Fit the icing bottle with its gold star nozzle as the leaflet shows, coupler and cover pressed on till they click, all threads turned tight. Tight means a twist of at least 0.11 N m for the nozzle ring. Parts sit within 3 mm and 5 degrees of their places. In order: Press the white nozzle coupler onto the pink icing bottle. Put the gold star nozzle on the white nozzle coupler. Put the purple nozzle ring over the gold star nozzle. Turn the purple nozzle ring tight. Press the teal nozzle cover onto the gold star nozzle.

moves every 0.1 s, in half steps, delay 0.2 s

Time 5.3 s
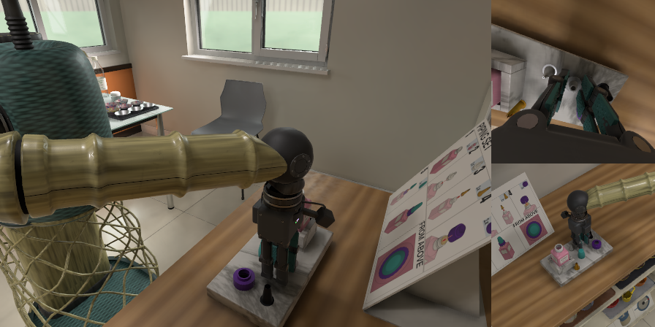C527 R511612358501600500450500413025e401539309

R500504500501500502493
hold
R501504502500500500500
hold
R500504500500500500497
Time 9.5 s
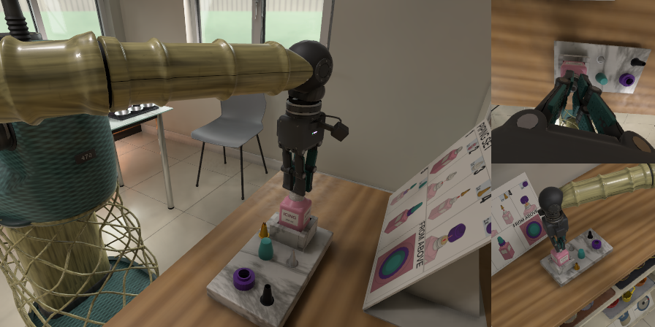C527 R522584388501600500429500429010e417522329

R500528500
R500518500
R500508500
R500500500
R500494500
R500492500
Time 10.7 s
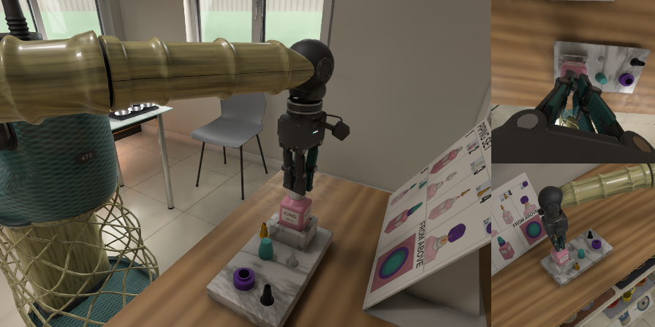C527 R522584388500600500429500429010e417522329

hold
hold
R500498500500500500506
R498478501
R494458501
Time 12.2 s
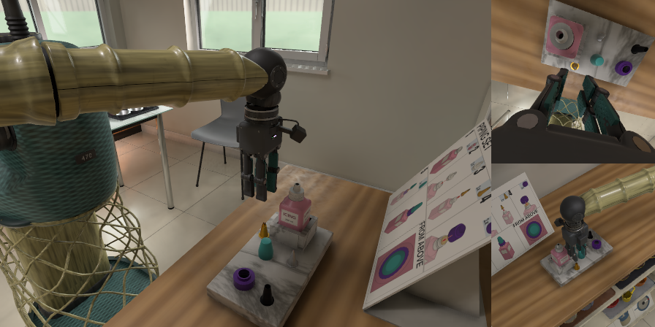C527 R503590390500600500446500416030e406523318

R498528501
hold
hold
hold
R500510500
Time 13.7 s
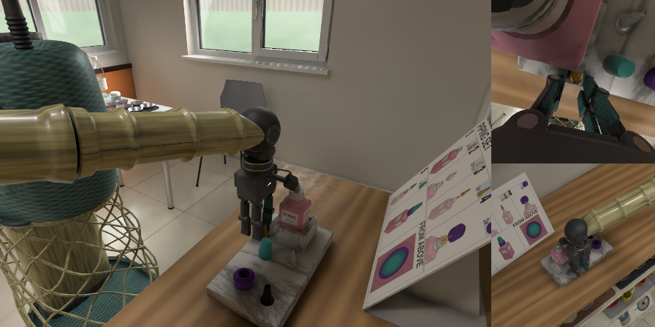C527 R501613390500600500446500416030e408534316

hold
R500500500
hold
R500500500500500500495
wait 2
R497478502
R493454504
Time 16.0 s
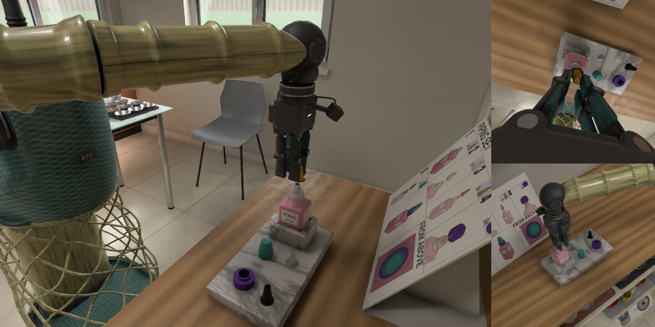C527 R518577391500600500446500416018e415520329

R500520500
R500522500
R500520500
R501520502
R501520502
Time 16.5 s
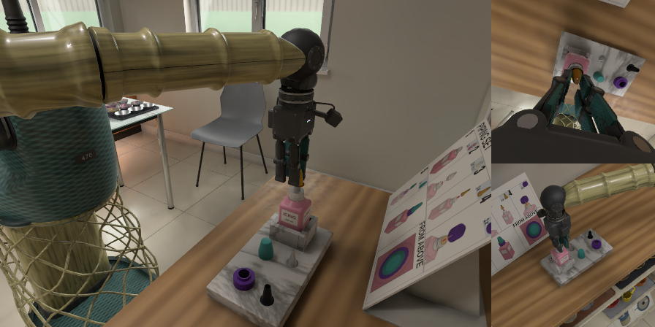C527 R518580391500600500446500416018e415521328

R500512500
hold
hold
hold
R500500500500500500513
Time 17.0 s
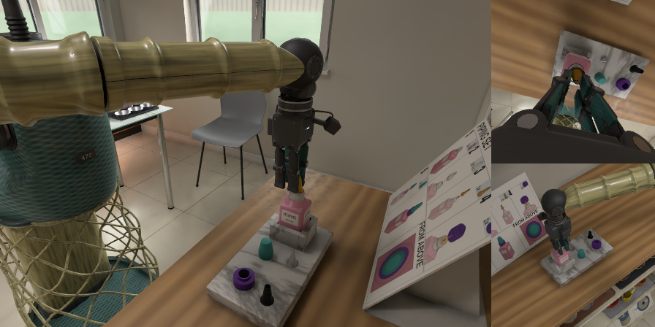C527 R518583391500600500446500416018e415523327

hold
hold
hold
R501494502500500500521
R501474502
R500452500
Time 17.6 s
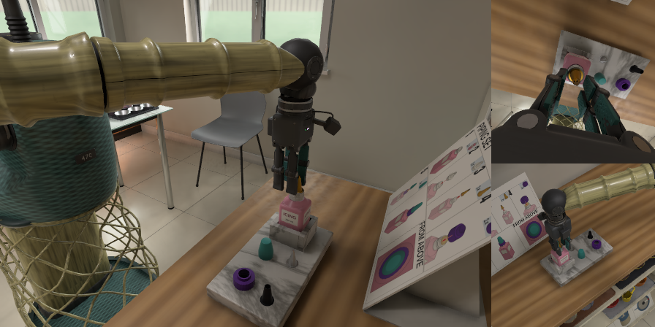C527 R518583391500600500446500416031e415523327

R494434494
R487434485
R476458465500494500500
R464492444500488500500
R455520429500486500500
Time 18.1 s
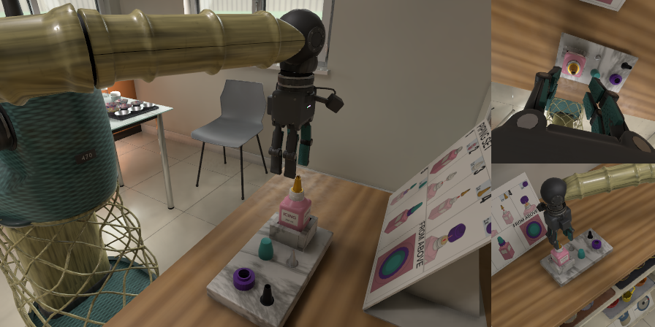C527 R517571389500600500446500416052e413517328

R450536423500486500500
R448542424498486501500
R449546426498484501500
R454558432501484502500e447542447
R460568437501484502500e455548452
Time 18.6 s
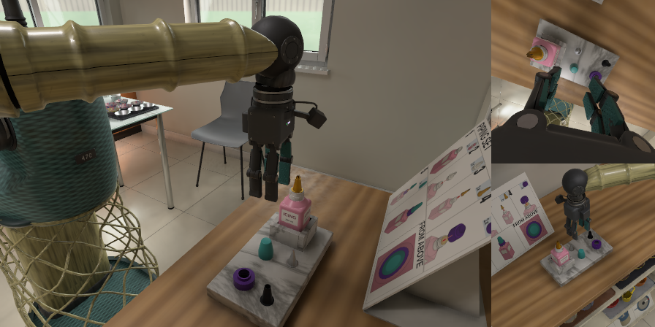C527 R507575373501600500455500411052e399521314

R470580450498484501500
R477584467498484501500
R486574483500486500500
R493552492500490500500
R496526497
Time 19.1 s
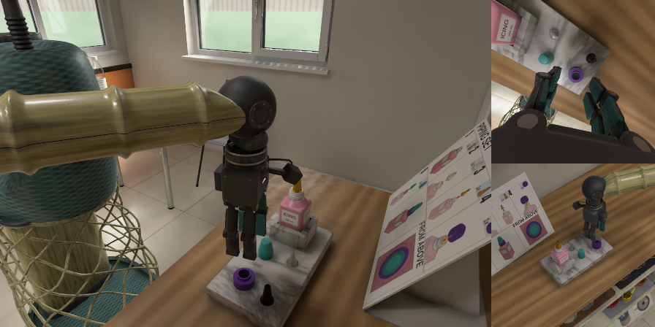C527 R496595356500600500471500404052e388532302

hold
R501498502
hold
hold
hold
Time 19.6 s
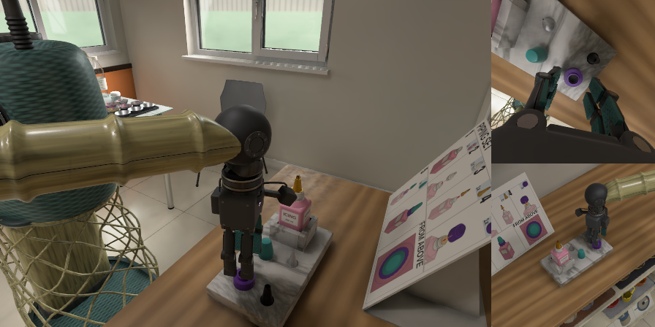C527 R495602355500600500475500403052e387536301

R500510500
R500524500
R500538500
R498544501
R498538501
R500528500
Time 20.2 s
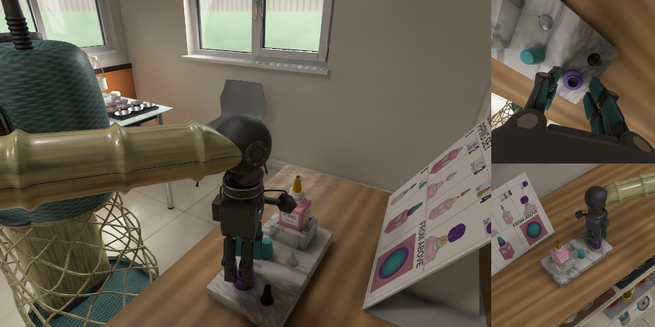C527 R495607354500600500475500403052e387538300

R500514500
hold
hold
R501498502500500500484
hold
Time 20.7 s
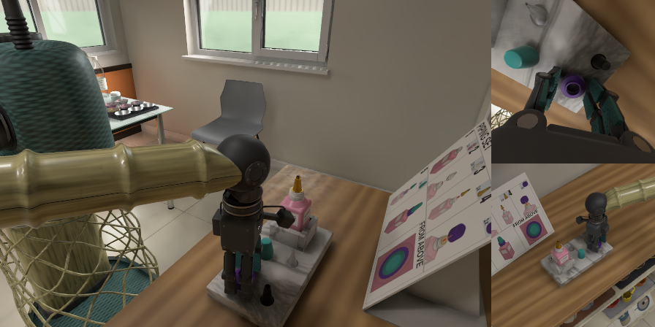C527 R495613354500600500475500403052e388541300

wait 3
R500500500500500500497
hold
hold
R500474500
R500448500
R498424501500496500500e493472504
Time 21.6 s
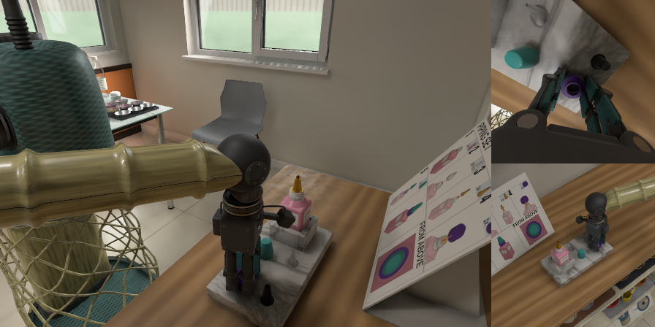C527 R495613354500600500475500403038e388540300

R499412503500494500500e494468506
R501402502500490500500e496462509
R502398503498486501500e498458513
R513402518498480501500
R527412535500478500500
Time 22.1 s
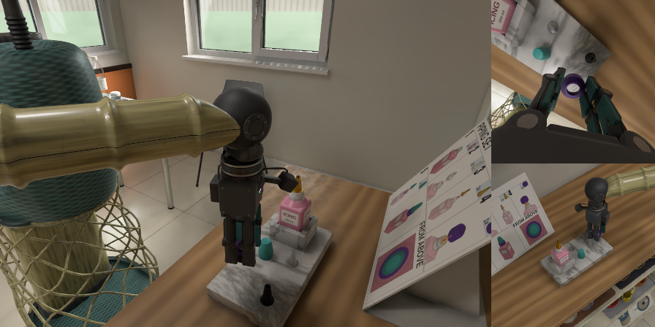C527 R495593354501600500479500402038e386532301

R546434552500478500500
R557456569501480502500
R565476578498484501500
R567488582500486500500
R564498581500486500500
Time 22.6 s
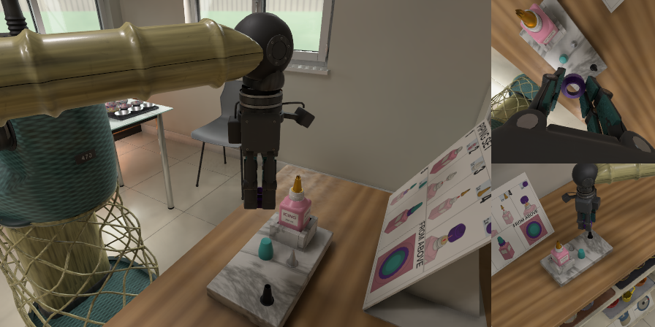C527 R502573363500600500497500400038e396523310

R562502577499486498500
R552504563499488498500
R536502544499492498500
R517500522
hold
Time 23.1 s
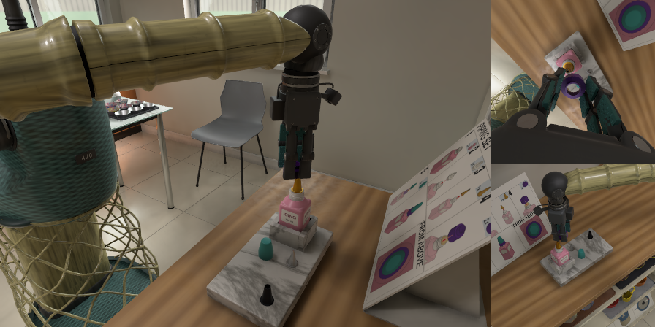C527 R520571385500600499511500401038e415522327

R500500500502500499500
hold
R500504500
R500516500
R500532500
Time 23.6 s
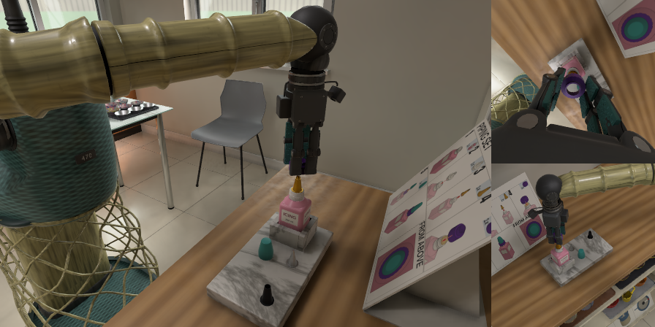C527 R522571388500600500513500401038e417523329

R500542500
R499542498
R500532500
R498524501
R499518503
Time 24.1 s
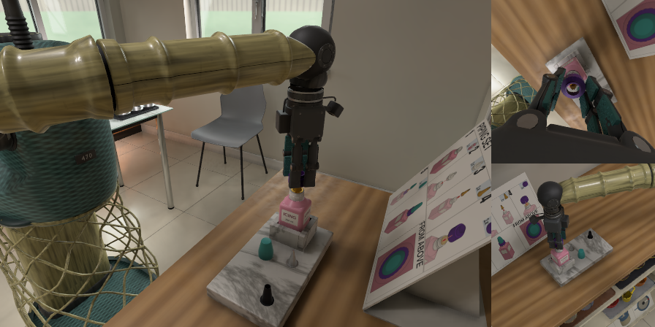C527 R522580388500600500513500401038e417526328

R498516501
R500510500
hold
hold
R500504500500528500500
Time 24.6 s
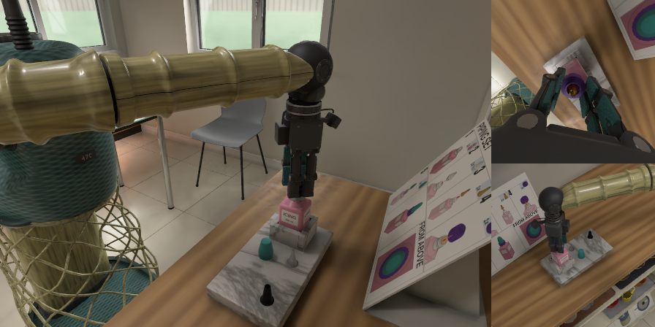C527 R522584388500600500513500401038e418528327

R500504500500558500500
R500504500500582500500
R500502500500598500500
R500502500500606500500
R500502500502608499500
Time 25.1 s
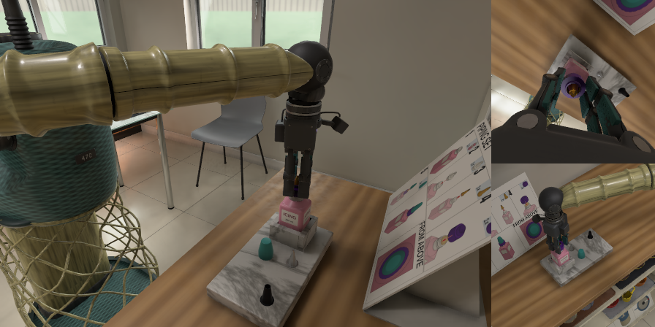C527 R522584388500600500467500406038e417526328

R500502500502606499500
R500502500502606499500
R500502500500606500500
R500502500500606500500
R500502500502606499500
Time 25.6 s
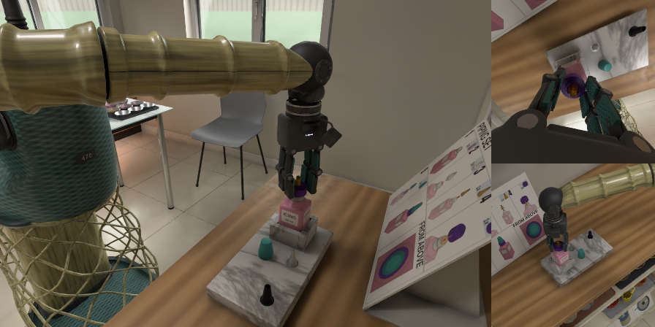C527 R522584388500600500403500477038e416519330

R501502502502606499500
R501502502500604500500
R501502502500606500500
R501502502502608499500
R498500501502608499500
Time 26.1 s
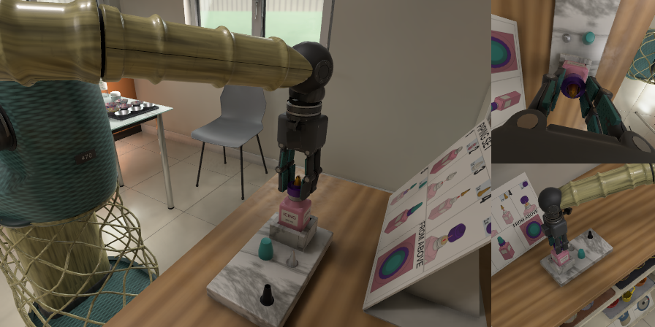C527 R522585388500600500427500569038e415511335

R498500501500610500500
R499500503500612500500
R501500502502612499500e495456535
R501500502502610499500
R499500503500610500500
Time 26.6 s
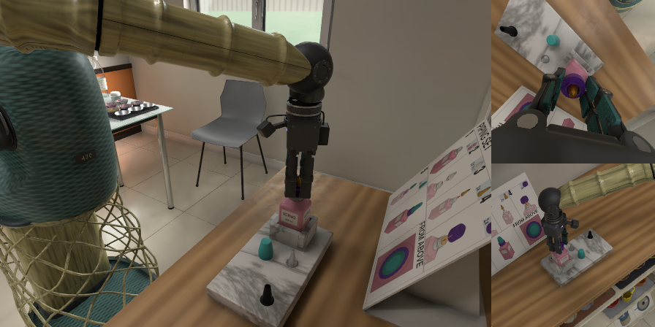C527 R522585388500600500522500598038e414501341

R499500503500612500500
R500500500500612500500
R500500500500612500500
R501500502500610500500e497458557
R499500503500610500500
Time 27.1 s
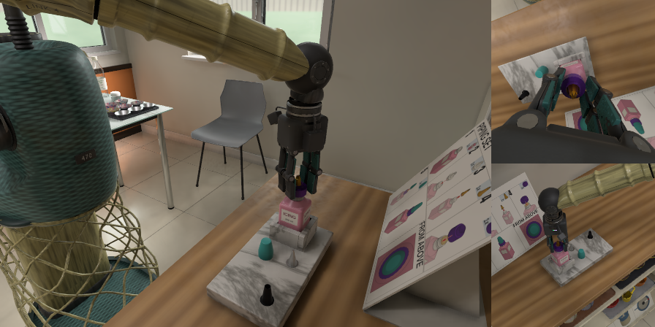C527 R522585388500600500595500530038e413490352

R499500503500602500500e499472542
R500498500500586500500e497488520
R500500500500560500500
R500498500500528500500
hold
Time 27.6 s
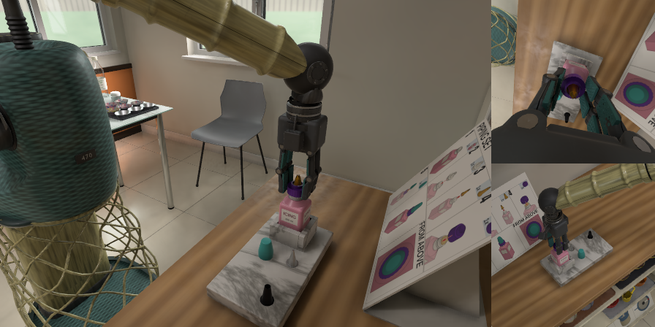C527 R522585388500600500582500443038e413482364

hold
R500498500500500500513
hold
hold
hold
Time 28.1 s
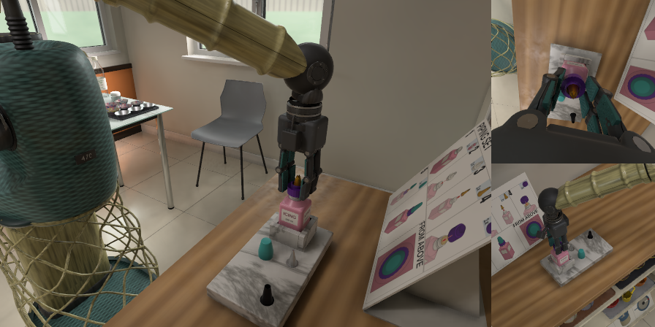C527 R522585388500600500578500437041e413482365

R498500501500496500500
R498500501500476500500
R500500500500450500500
R500500500500422500500
R500502500500404500500
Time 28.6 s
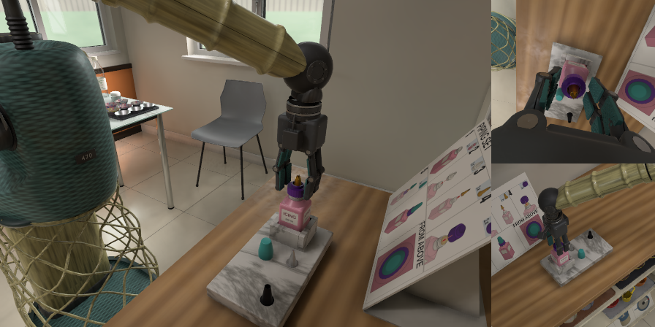C527 R522585388500600500585500448051e413482364

R500500500500398500500
R500500500500394500500
R500500500500394500500
R499502498500396500500
R500502500500396500500
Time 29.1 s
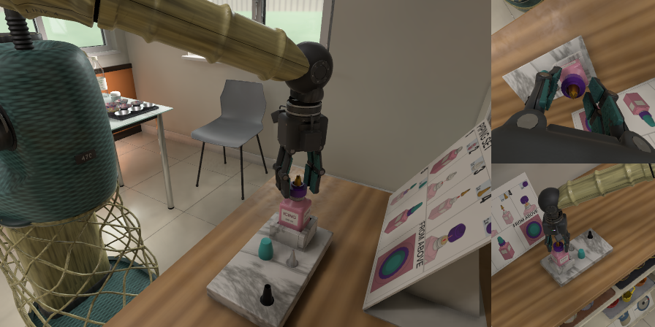C527 R522585388500600500593500536051e413491351

R500500500498394501500
R500500500499396498500
R500500500500396500500
R500500500500394500500
R501500502500394500500
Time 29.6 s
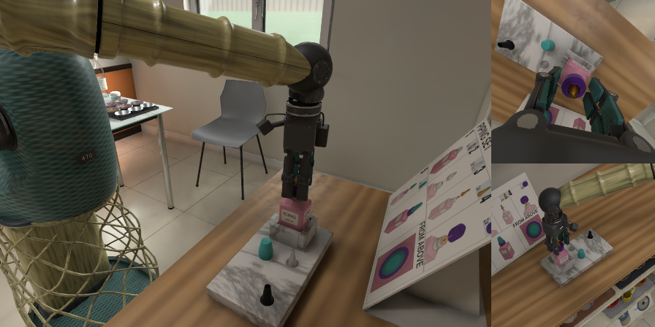C527 R522585388501600500522500598051e414502340

R499502503498396501500
R500500500498396501500
R500500500498394501500
R500500500500394500500
R500500500500396500500
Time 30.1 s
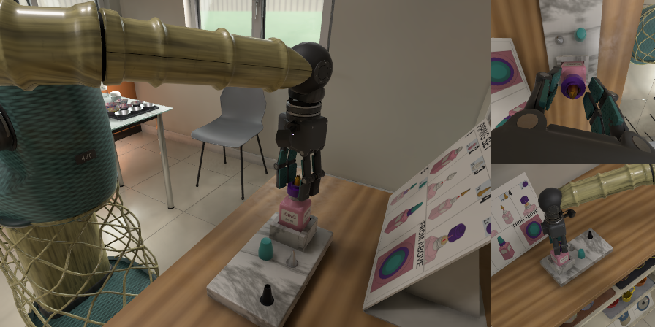C527 R522585388500600499430501572051e415512334

R500500500498394501500
R501500502498394501500
R501502502498394501500
R500500500500396500500
R498500501500396500500
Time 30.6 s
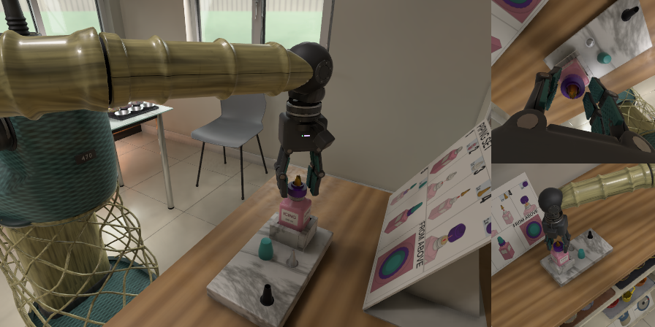C527 R522585388500600500402500480051e416521330

R499500498498396501500
R500500500498396501500
R501500502498410501500
R500500500500430500500
R498500501500460500500
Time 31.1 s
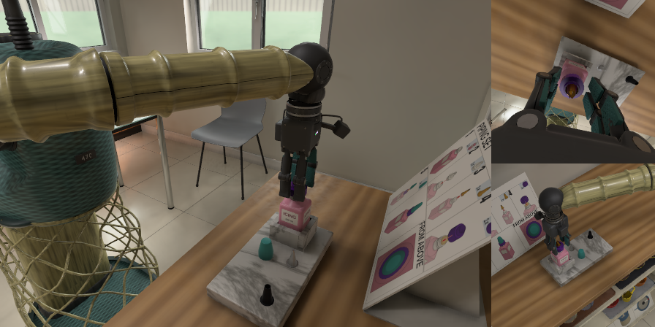C527 R522585388500600500461500408051e417528327

R498500501500484500500
hold
R501500502500500500484
hold
R500500500
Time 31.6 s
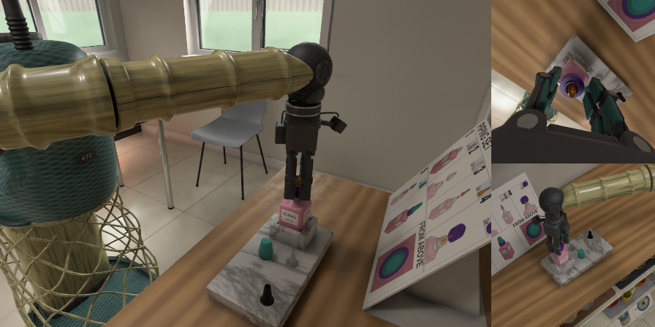C527 R522585388500600500486500401051e418530326

hold
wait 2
R500500500500528500500
R500500500500560500500
R500500500500584500500
R500500500500598500500
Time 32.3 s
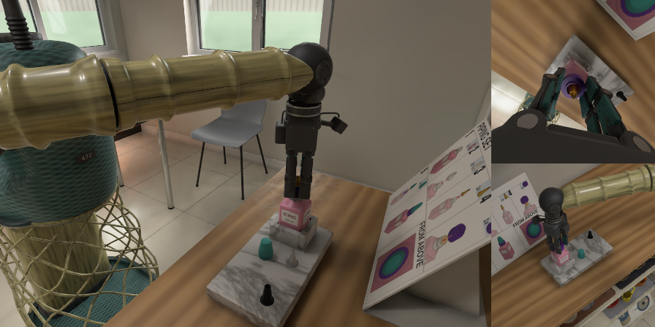C527 R522585388500600500478500403038e418529327

R500500500500604500500
R500500500500604500500
R500500500502606499500
R498500501502606499500
R498500501502606499500
